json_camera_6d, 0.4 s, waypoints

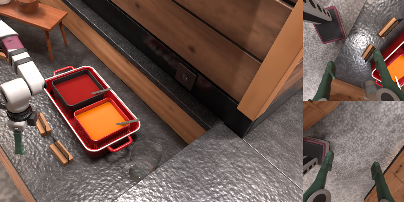R -270 830 433, -16 67 73, -5 73 -68, 100. L -414 117 981, -16 67 73, 5 -73 68, 100. Camera 1082, 16 -67 -73
{"right": {"position": [-0.270, 0.830, 0.433], "rotation": [0.985, 0.147, 0.084, -0.051, 0.732, -0.680], "gripper": 0.100}, "left": {"position": [-0.414, 0.117, 0.981], "rotation": [-0.986, -0.148, -0.083, 0.052, -0.732, 0.679], "gripper": 0.100}}

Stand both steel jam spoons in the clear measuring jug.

{"right": {"position": [-0.270, 0.830, 0.433], "rotation": [0.985, 0.147, 0.084, -0.051, 0.732, -0.680], "gripper": 0.100}, "left": {"position": [-0.396, 0.115, 0.988], "rotation": [-0.992, -0.046, -0.114, -0.042, -0.744, 0.667], "gripper": 0.060}}
